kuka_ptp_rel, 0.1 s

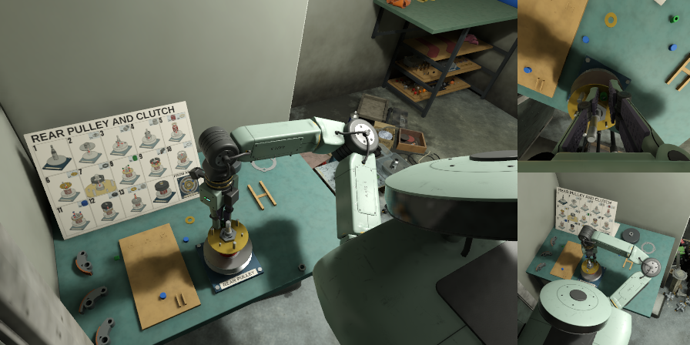R joints 38 108 -68 121 -63 99 61, 552 171 978, 0 0 -100, 46 -89 0, 17. Torso joints 611. Base. Camera 51 379 1699, 60 -37 -71, -46 -88 7

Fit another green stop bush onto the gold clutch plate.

PTP_REL {A1 -0.03, A2 0.35, A3 0.52, A4 -0.43, A5 0.51, A6 0.38, A7 -0.13}
GRIP(25.7)
